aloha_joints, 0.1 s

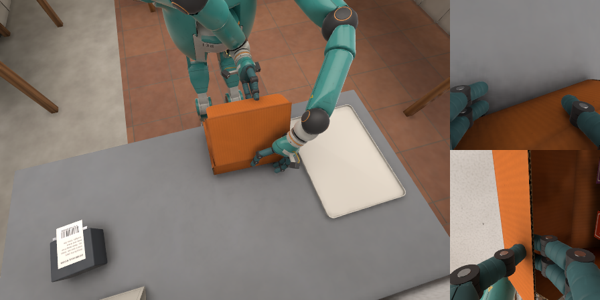R joints 139 10 -120 120 -144 110 153, 489 45 208, 100 0 -6, -6 1 -100, 0, tips 0 -7 143, 12 7 147, -12 7 146. L joints 104 41 -91 57 -57 52 -75, 663 50 51, 13 -49 -86, -21 -86 46, 81, tips 0 50 145, 12 -48 147, -12 -49 147. Torso joints 422. Base. Camera 873 -139 753, -39 8 -92, 23 97 -1
[1.811, 0.717, -1.585, 0.990, -0.987, 0.904, -1.306, 0.64, 0.000, 0.050, 0.145, 0.012, -0.048, 0.147, -0.012, -0.049, 0.147, 2.425, 0.176, -2.098, 2.097, -2.518, 1.913, 2.671, 0.00, 0.000, -0.007, 0.143, 0.012, 0.007, 0.147, -0.012, 0.007, 0.146, 0.422, 0.000, 0.000, 0.000]

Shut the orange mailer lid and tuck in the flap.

[1.818, 0.726, -1.586, 1.008, -0.992, 0.899, -1.301, 0.66, 0.000, 0.051, 0.145, 0.012, -0.049, 0.147, -0.012, -0.049, 0.147, 2.423, 0.178, -2.100, 2.100, -2.515, 1.903, 2.673, 0.00, 0.000, -0.002, 0.141, 0.012, 0.001, 0.144, -0.012, 0.002, 0.143, 0.420, 0.000, 0.000, 0.000]
